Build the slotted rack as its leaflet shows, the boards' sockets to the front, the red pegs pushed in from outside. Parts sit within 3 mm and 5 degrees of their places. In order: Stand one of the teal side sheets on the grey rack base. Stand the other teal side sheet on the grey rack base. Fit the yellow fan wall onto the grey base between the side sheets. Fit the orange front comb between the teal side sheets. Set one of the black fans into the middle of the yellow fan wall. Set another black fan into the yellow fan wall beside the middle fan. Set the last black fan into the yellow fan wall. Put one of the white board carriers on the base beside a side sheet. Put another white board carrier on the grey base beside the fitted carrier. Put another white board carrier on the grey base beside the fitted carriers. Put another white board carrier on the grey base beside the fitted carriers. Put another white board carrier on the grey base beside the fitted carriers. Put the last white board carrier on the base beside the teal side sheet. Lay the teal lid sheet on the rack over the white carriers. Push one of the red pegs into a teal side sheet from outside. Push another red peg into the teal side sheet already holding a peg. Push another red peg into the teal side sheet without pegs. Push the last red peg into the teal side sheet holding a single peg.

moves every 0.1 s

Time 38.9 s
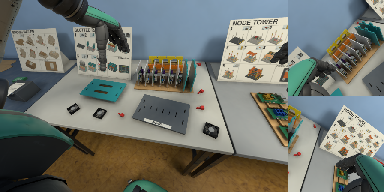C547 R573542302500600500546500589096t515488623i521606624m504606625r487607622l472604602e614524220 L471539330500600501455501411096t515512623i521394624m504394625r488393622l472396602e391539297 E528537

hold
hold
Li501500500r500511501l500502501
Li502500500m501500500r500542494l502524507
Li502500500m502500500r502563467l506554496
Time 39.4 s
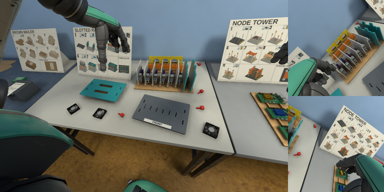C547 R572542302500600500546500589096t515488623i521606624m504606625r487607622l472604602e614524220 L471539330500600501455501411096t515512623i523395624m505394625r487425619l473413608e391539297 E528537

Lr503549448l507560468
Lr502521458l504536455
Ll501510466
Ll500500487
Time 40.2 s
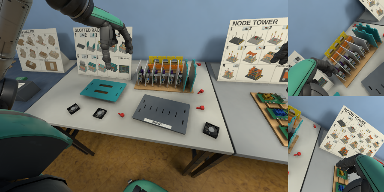C547 R573543302500600500546500589096t515488623i521606624m504606625r487607622l472604602e615524220 L475540333500600501449501414084t515504624i523407626m506403625r490460566l479461560e393541299 E528537

L545513520502520501500t500487500i501510500m500512500
L555516525502524501500t500488500i500511500m500512500
L559517527503526501500t500487500i500511500m500512500
L559517528504527501500t500488500i500511500m500512500
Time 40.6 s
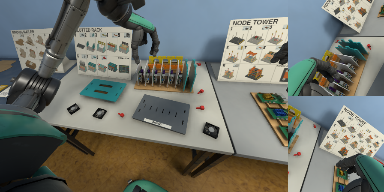C547 R572543302500600500546500589096t515488623i521606624m504606625r487607622l472604602e614524220 L497547343498600504423501436054t515488624i524420626m506418625r490460566l479461560e411550311 E528537

L559517528504527500500t500489500i500512500m500512500
L559518528503527500500t500490500i500513500m500512500
L560518528503527500500t500491500i500513500m500512500
L560518528504527500500t500490500i500506500m500511500
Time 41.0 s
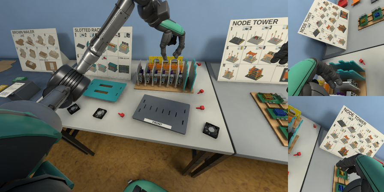C547 R572542302500600500546500589096t515488623i521606624m504606625r487607622l472604602e615524220 L521554355499600508405501470026t515476624i524436626m506434626r490460566l479461560e432554318 E528537

L559517529504527500500t500491500i500504500m500505500
L557517528504526500500t500496500m500503500
L555516527504525500500t500501500
L547518523503522500500t500496499i499503499m500504499r500500499l500500499
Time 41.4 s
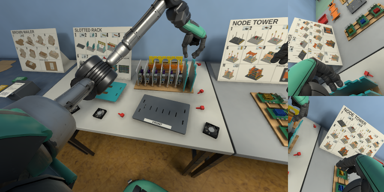C547 R572543302500600500546500589096t515488623i521606624m504606625r487607622l472604602e614524220 L544561366501599512400500506017t515471624i524438626m506438626r490460566l479461560e456549320 E528537

L536520518502517500500t500497500i500500499m500501500r500500499l500499500
L522520511502510500500t500498500r500499500l500500501
L510517506502504499500i500499500r500500501l500500501
L502512503501501499500
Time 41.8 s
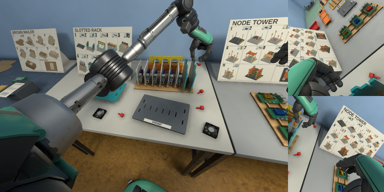C547 R572543302500600500546500589096t515488623i521606624m504606625r487607622l472604602e614524220 L552569370502599514402499519014t515468624i524439625m506439625r490460566l479461560e470545318 E528537

hold
L500501500
hold
hold
L499503500
